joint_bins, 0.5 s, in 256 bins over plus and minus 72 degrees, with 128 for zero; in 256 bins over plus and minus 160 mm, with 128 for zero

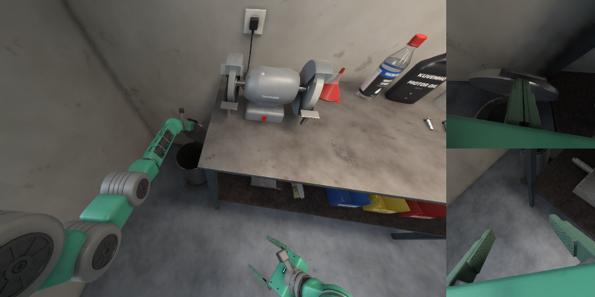R joints -4 -44 61 83 82 -124 136, 328 -63 679, -8 60 -79, 99 14 1, 104. L joints 45 3 52 20 33 -34 156, 527 692 592, 66 37 -65, 49 -87 0, 0. Torso joints 120. Base. Head 49 58. Camera 245 53 1329, 35 41 -85, 76 -65 0

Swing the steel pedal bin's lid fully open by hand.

128 128 128 128 128 128 128 255 127 144 115 122 130 132 124 0 128 128 128 128 128 128
